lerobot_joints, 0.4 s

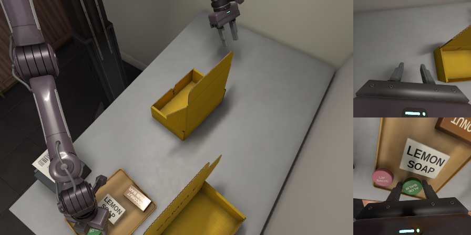R joints 24 20 18 43 -5 -60 45, 529 -533 20, 13 -20 -97, 89 45 2, 54. L joints -21 18 9 118 -42 -55 39, 447 258 166, 55 -9 -83, -15 -99 0, 44. Torso joints 940. Base. Camera 760 -434 834, -32 38 -87, 76 65 1
{"right_j1.pos": 24.1, "right_j2.pos": 20.4, "right_j3.pos": 17.7, "right_j4.pos": 42.6, "right_j5.pos": -5.4, "right_j6.pos": -60.5, "right_j7.pos": 44.6, "right_grip.pos": 49, "left_j1.pos": -20.7, "left_j2.pos": 18.3, "left_j3.pos": 8.9, "left_j4.pos": 117.6, "left_j5.pos": -42.0, "left_j6.pos": -54.6, "left_j7.pos": 39.1, "left_grip.pos": 40, "t1.pos": 939.5, "forward.pos": 0.0, "left.pos": 0.0, "turn_left.pos": 0.0}

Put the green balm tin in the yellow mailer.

{"right_j1.pos": 24.4, "right_j2.pos": 20.4, "right_j3.pos": 17.5, "right_j4.pos": 42.1, "right_j5.pos": -5.3, "right_j6.pos": -60.4, "right_j7.pos": 44.6, "right_grip.pos": 44, "left_j1.pos": -20.7, "left_j2.pos": 18.3, "left_j3.pos": 8.9, "left_j4.pos": 117.6, "left_j5.pos": -42.0, "left_j6.pos": -54.6, "left_j7.pos": 39.1, "left_grip.pos": 40, "t1.pos": 939.5, "forward.pos": 0.0, "left.pos": 0.0, "turn_left.pos": 0.0}
